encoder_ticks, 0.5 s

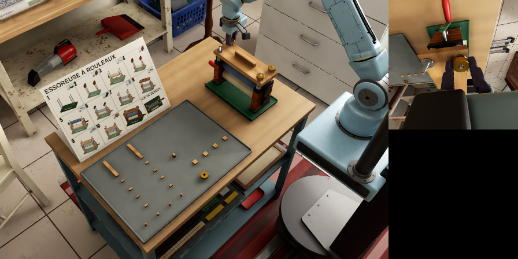R joints -2 38 17 89 -30 63 2, 608 119 208, 1 0 -100, 5 -100 0, 26. Torso joints 554. Base. Camera -170 1056 1168, 45 -43 -78, -69 -72 0
2029,2484,2236,3066,1710,2764,2075,26,554,0,0,2048

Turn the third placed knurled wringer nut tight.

1914,2489,2040,3037,1861,2772,2701,0,554,0,0,2048
